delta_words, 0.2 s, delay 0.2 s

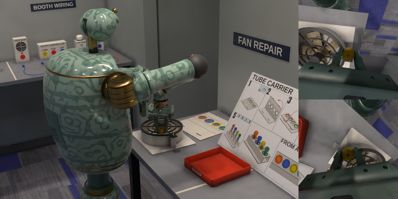R 25 801 1700, 0 100 0, -96 0 29, 35. L -66 799 1909, 1 100 1, -30 0 95, 34. Base. Camera 911, -1 36 93, 100 4 0

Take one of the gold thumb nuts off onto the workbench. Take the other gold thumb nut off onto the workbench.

R left 37 down 42 near 10 tipaway 0 close 3 L left 32 down 35 near 22 cw 26 tipleft 1 close 3 B500500500
